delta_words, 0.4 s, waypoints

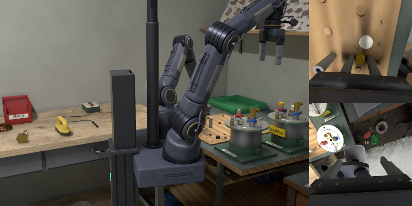R 455 159 1314, 0 100 0, 20 0 -98, 110. L 265 629 1896, 0 100 0, -93 0 -37, 38. Base. Camera 655, 0 25 97, 100 1 0

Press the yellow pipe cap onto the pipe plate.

R tipaway 0 L right 0 tipaway 0 close 38 B500500500
